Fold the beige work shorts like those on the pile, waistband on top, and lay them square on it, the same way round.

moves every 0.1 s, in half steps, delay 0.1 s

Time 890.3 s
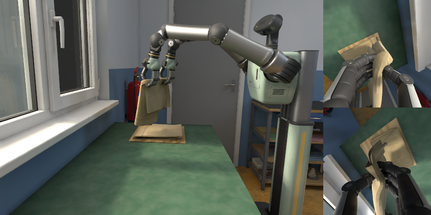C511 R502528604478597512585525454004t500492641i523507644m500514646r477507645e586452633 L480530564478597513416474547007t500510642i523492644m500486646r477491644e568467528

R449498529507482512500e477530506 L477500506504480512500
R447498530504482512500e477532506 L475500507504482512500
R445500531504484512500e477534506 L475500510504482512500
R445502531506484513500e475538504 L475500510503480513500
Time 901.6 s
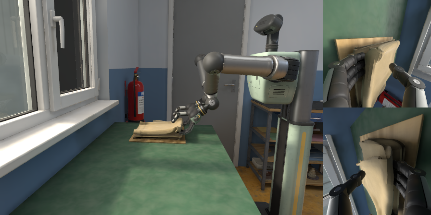C511 R528588611421561507560580495056t500462645i523536647m500536646r477536646e570494659 L525590566421561506439421505056t500538645i523464646m500464646r477464647e559499507

R507492499499500496500 L506492501499500496500m500501500
R507492499499500496500 L508492501499500496500
R509494498499500496500 L510492500499500496500
R509494498499500493500 L510494500499500493500
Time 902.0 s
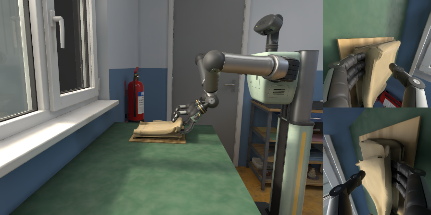C511 R529587611423563506563578495056t500463645i523536647m500536646r477536646e571492660 L526589566423563506437423505056t500538645i523464646m500464646r477464647e559498506

R509494498499500493500 L510494500499500493500
R510494500499500493500 L510494500499500493500
R513496500499500493500 L512496498499500493500
R514496499498500491500 L514496499501500492500
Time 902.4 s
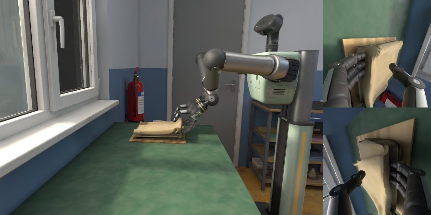C511 R531586611426567506567574494056t500463645i523536647m500536646r477536646e572490662 L527588566427568506433426506056t500538645i523464646m500464646r477464647e560496504

R519496498500500490500 L520496499500500490500e503484495
R524496498500500490500 L524498498498500488500e502476506
R527498499498500488500 L526498497498500488500e504472505
R527498499500500487500 L527498496498500488500e504476502
